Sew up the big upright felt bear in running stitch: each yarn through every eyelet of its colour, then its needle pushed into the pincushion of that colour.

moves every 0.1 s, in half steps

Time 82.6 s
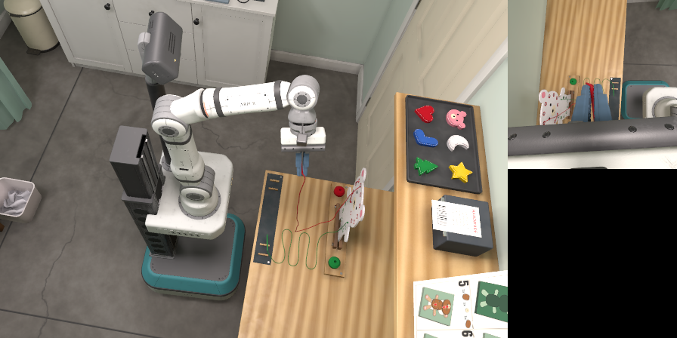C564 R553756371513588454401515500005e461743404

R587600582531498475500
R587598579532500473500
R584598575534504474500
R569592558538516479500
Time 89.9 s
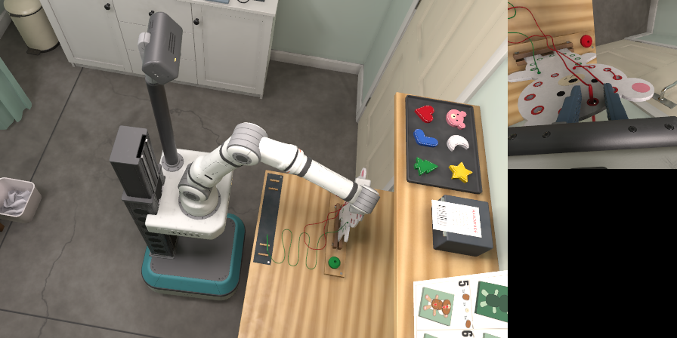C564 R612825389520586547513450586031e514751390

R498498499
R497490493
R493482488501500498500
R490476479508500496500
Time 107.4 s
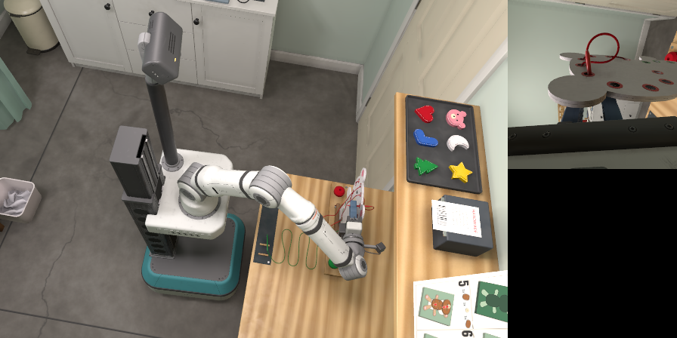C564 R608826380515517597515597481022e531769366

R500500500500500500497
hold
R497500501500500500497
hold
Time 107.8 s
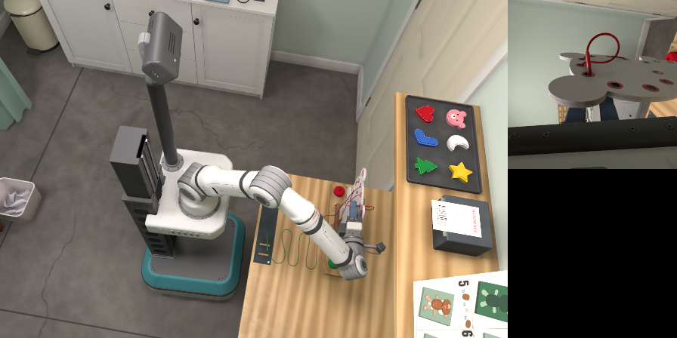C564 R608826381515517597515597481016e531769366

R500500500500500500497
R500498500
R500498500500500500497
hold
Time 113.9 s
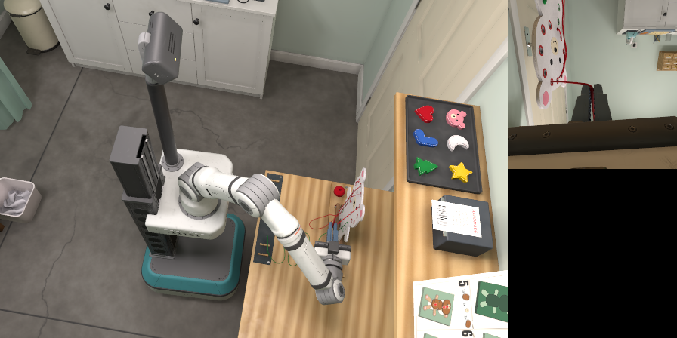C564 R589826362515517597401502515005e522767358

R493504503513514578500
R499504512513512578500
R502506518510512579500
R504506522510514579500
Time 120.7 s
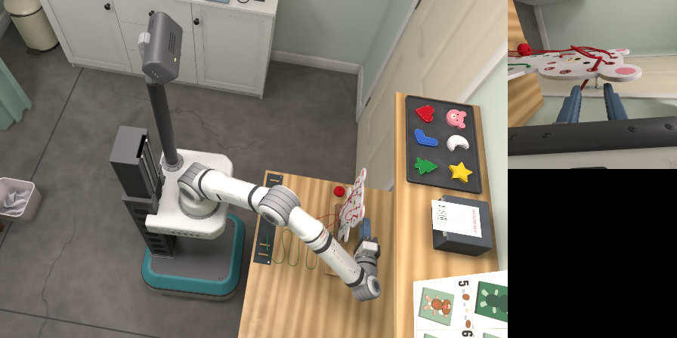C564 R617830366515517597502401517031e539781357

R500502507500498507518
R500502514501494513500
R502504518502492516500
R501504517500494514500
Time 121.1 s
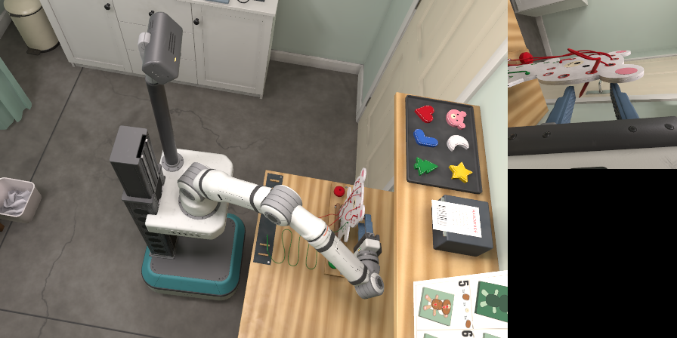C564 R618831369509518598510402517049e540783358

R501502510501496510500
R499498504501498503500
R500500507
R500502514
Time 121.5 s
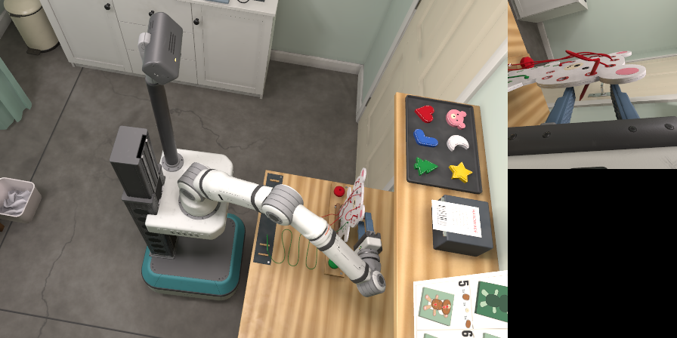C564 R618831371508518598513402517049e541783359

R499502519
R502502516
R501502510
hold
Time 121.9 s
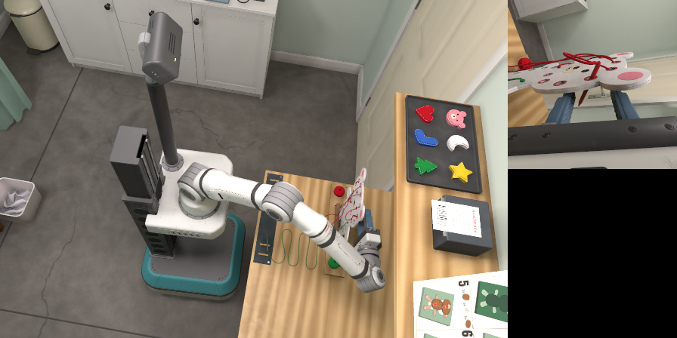C564 R618831373508518598513402517049e541782360

hold
R500498500500500500497
hold
hold
R500500500500500500497
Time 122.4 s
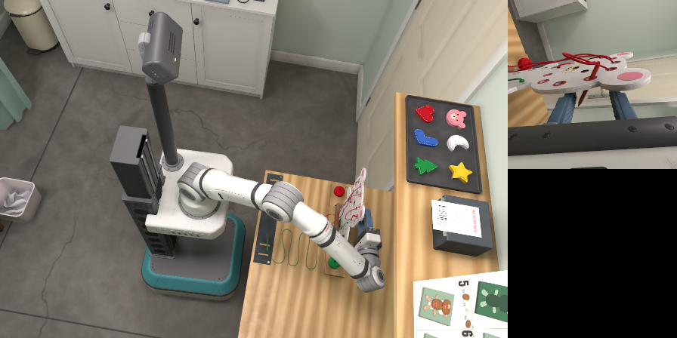C564 R618831373508518598513402517046e541782360

hold
R500500500500500500497
hold
R500500500500500500497
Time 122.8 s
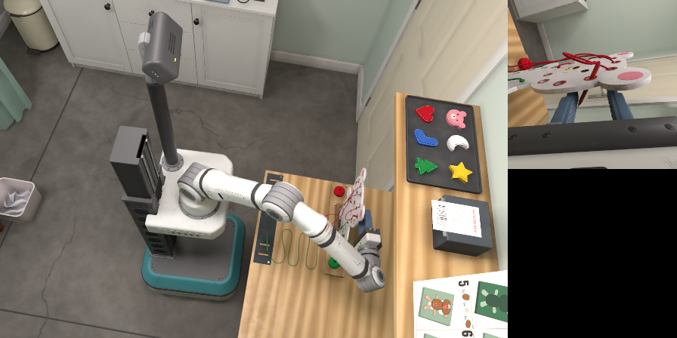C564 R618831373508518598513402517040e541782360

hold
R498500499500500500497
hold
R500498500500500500497
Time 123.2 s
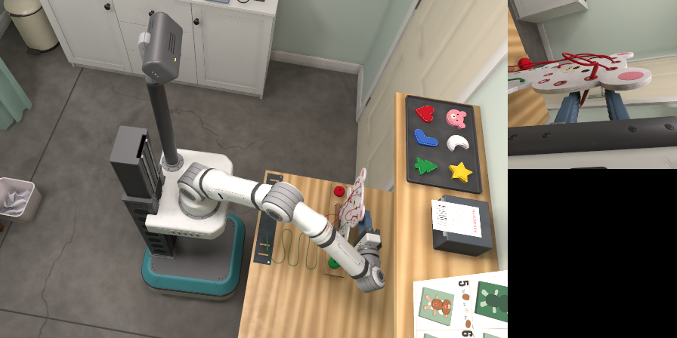C564 R618831373508518598513402517034e541782360

hold
R500500500500500500497
hold
R498500499500500500497
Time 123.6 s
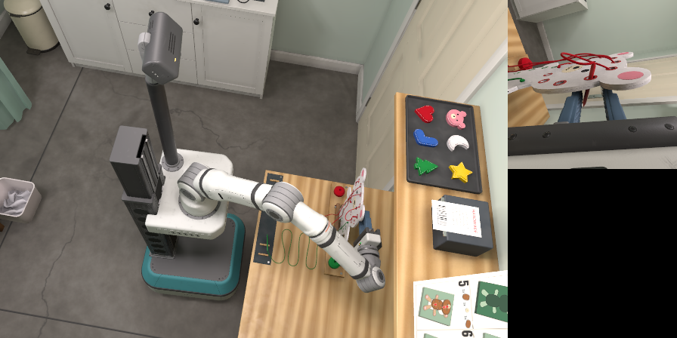C564 R618831373508518598513402517028e541782360

hold
R500498500500500500497
hold
R499500502500500500497
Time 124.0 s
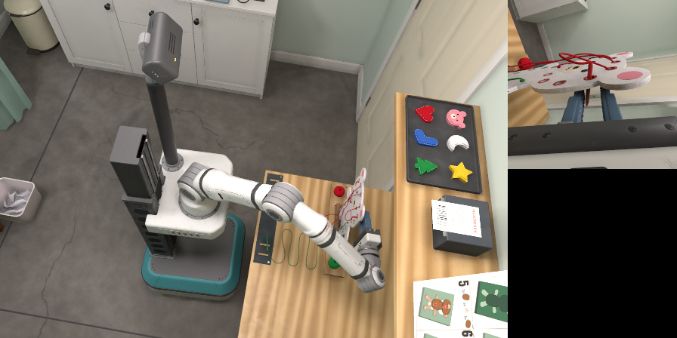C564 R618831373508518598513402517022e541782360

hold
R500500500500500500497
hold
R500500500500500500497
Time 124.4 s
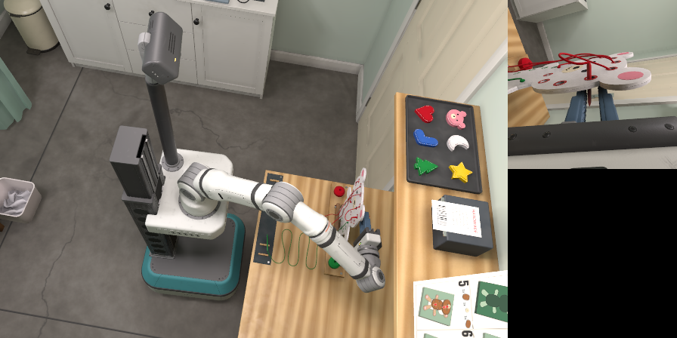C564 R618831373508518598513402517016e541782360

hold
R500498500500500500497
hold
R500500500500500500497
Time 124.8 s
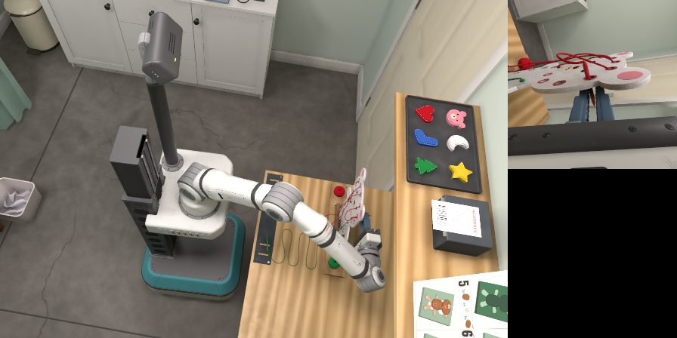C564 R618831373508518598513402517009e541782360

hold
hold
hold
R506498499499502497500
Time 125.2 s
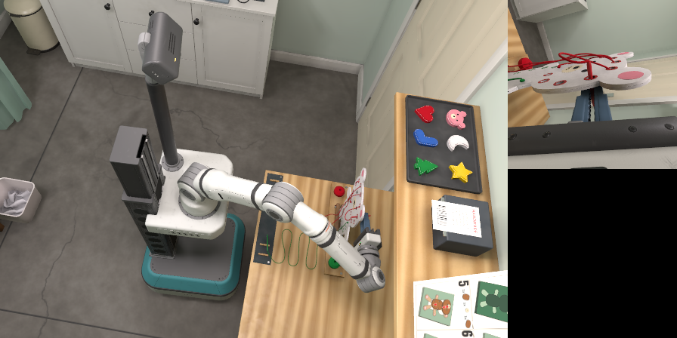C564 R618831373508518598513402517005e542782360

R515498496500504493500
R522496488498510484500
R527494482498514482508
R534492482497512486500
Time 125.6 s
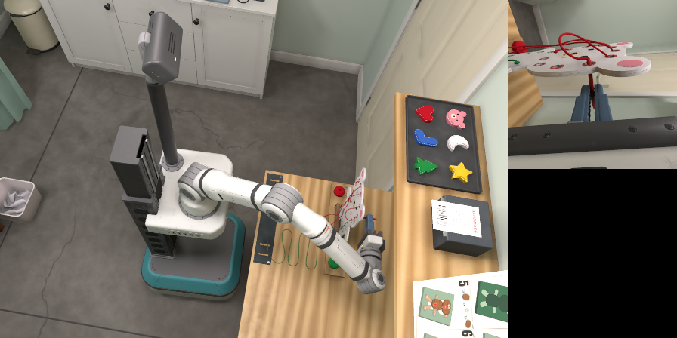C564 R623830371517518597504402517006e541782360

R542494487
R536488493501498498500
R521474494500496500500
R498472496500496500500
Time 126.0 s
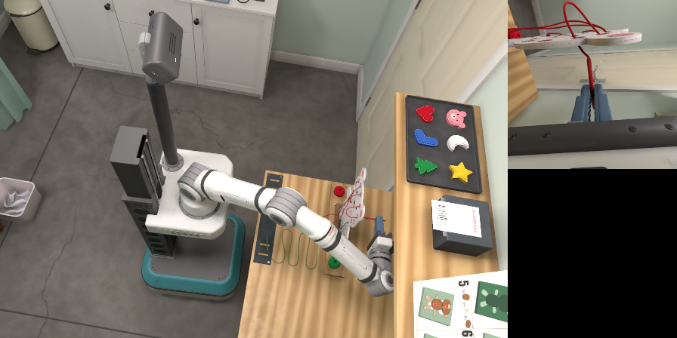C564 R629827369516518597502402518005e544787358

R480480501
R469490503502498501500
R462494503
R461500505
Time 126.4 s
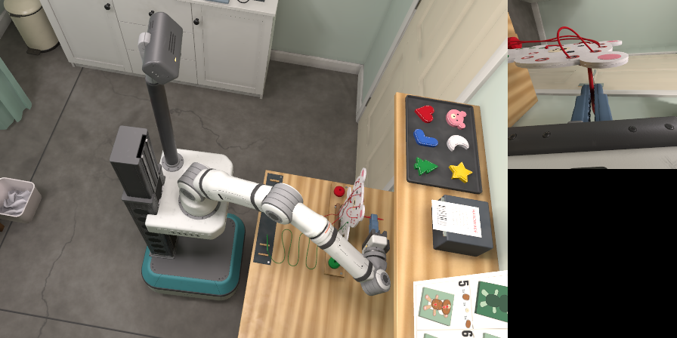C564 R623825370515517597503402517006e541782359

R461500505
R466500504
R472500503
R484498502
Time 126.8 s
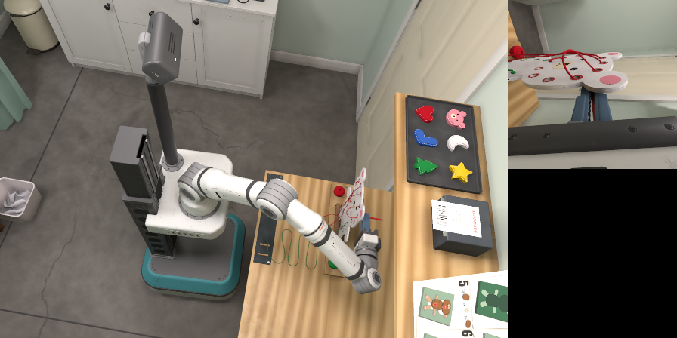C564 R616825370515517597503402517005e537777360

hold
R497500501
hold
R500498500500498500490
R507498500499498497500
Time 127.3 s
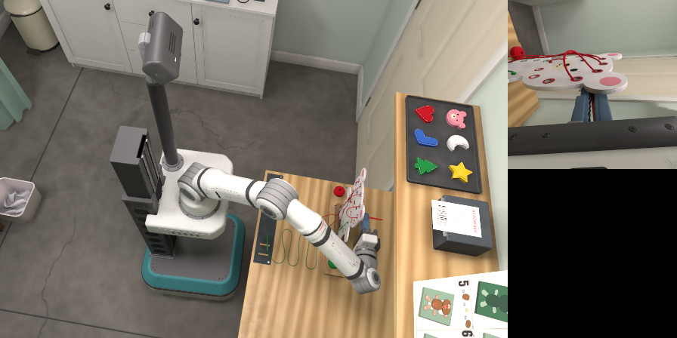C564 R616825370515517597503402517005e537777360

R518498502499498494500
R533492512498498482500
R544484527494494465500
R551474546491490446500
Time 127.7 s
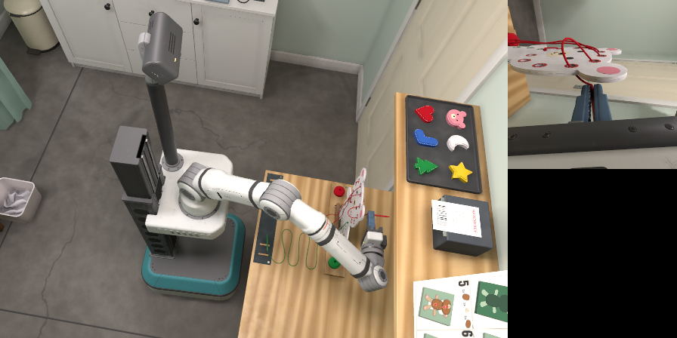C564 R622823373514518597489403519005e540780361

R553468557491488431500
R555466561491488424500
R555468558489488423500
R549472552489488423500
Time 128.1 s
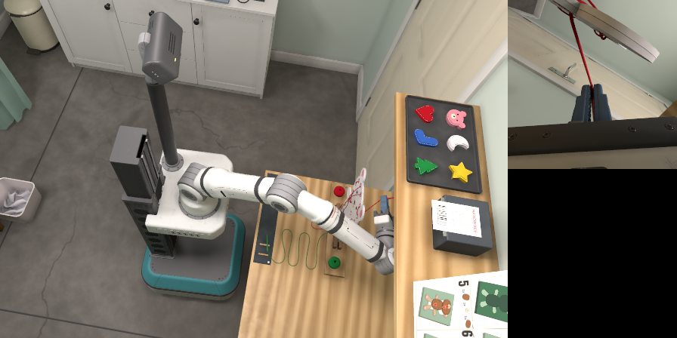C564 R634817385514518597440423523005e545781367

R544474546489488423500
R539476543489488423500
R533480537489486423500
R526488527489486423500
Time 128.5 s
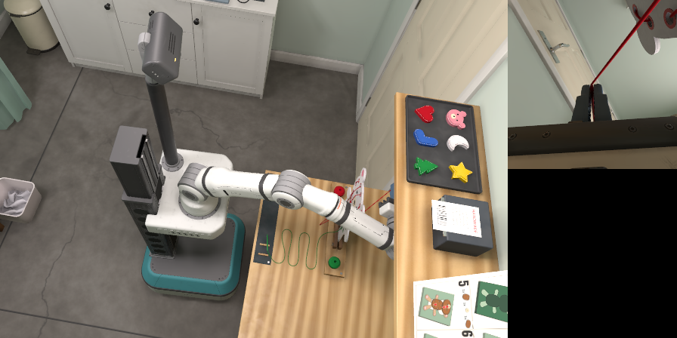C564 R642812394515518597407469520005e549784371

R519496515489486423500
R508508498489486423500
R497520483489486423500
R489530469489486423500
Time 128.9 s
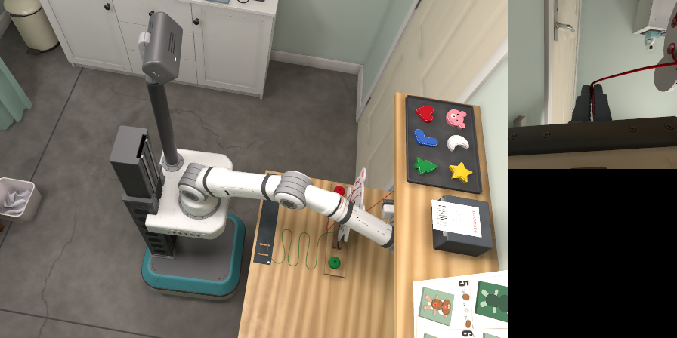C564 R644814394515518597404525510005e550786371

R484536463489486423500
R481542456489486423500
R479548452488486425500
R478552447488486427500
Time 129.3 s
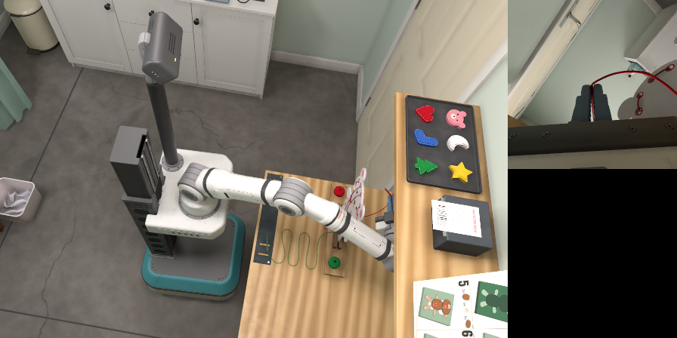C564 R640822385515517597431573498005e550788366

R477556444489488430500
R477556444489488433500
R476554446489488437500
R477548451491490446500
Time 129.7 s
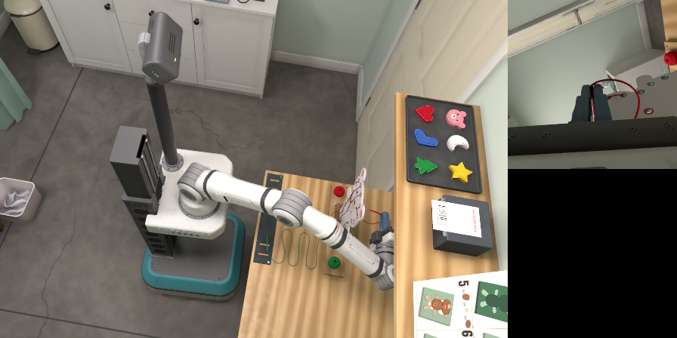C564 R636834374515517597474596487005e550794360

R478540461494492455500
R478524476496494471500
R479512491496496485500
R487502498
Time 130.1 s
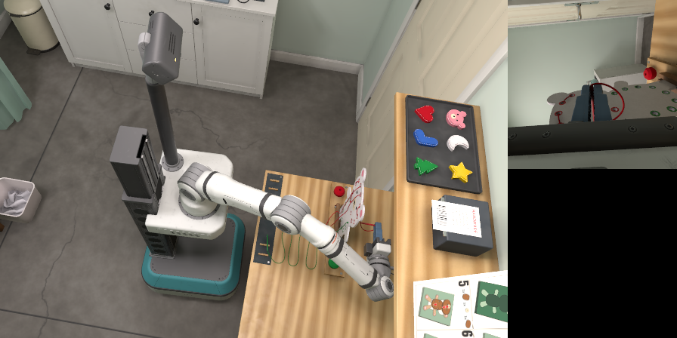C564 R631840368515517597497598483005e549795356

hold
hold
hold
hold
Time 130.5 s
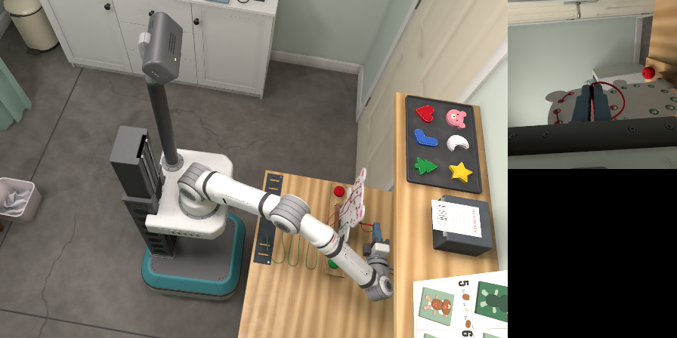C564 R631840368515518597498598482005e548795356

hold
hold
hold
hold
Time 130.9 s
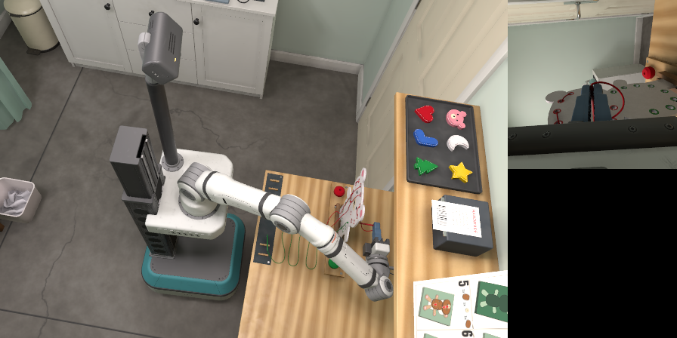C564 R631840368515518597498598482005e548795356

R492500502
R485500504503500499500
R476498503
R471500504500500500500
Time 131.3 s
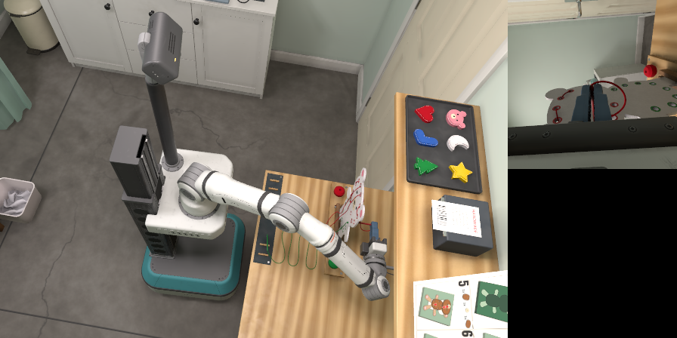C564 R628840369515516597498599484005e547792356

R468500505
R468498505
R468500505
R469500506
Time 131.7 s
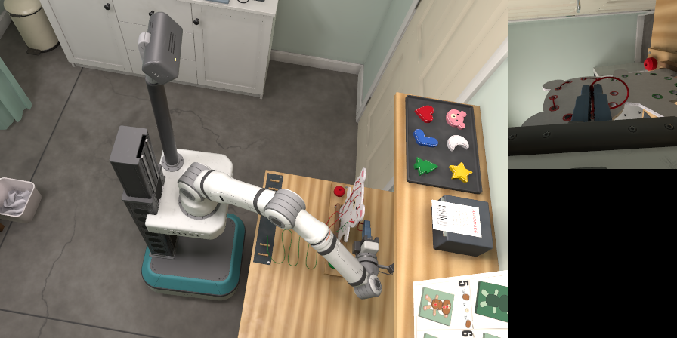C564 R621840370515517597498599483005e543786357

R473500504
R479498503500500500515
hold
hold
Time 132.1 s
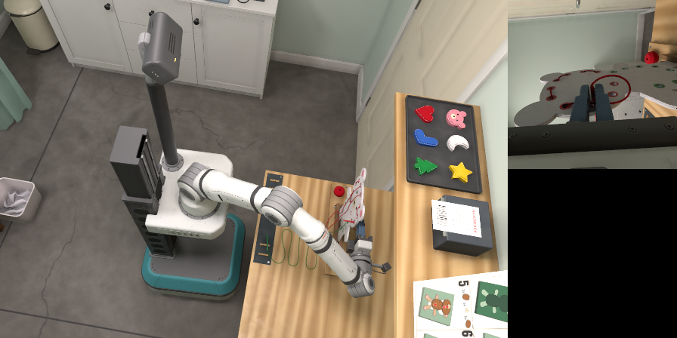C564 R617840370515517597498599483012e541783358

R500500500
R499500497
R497498491
R497496479500502500511
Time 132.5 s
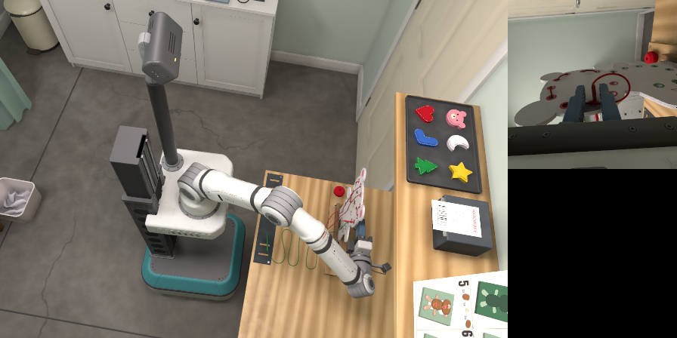C564 R617840370515517597498599483020e541783357

R499496461503506499500
R502496451504512501500
R501502455506514502500
R494504469506514502500
